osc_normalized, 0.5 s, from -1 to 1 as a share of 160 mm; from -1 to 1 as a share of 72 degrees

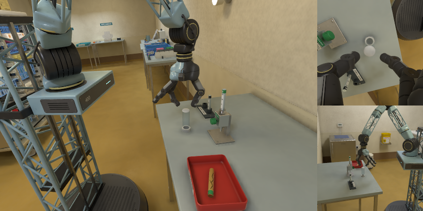R 555 42 145, 0 0 -100, -98 17 0, 46, tips 0 -36 176, 30 125 157, 0 33 178, -30 121 160. Camera 564 -643 462, -16 89 -43, 99 14 -8

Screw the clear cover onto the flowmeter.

[-0.001, -0.001, -0.188, 0.000, 0.000, 0.000, 0.40, 0.000, 0.000, 0.000, 0.000, 0.000, 0.000, 0.000, 0.000, 0.000, 0.000, -0.010, 0.009]
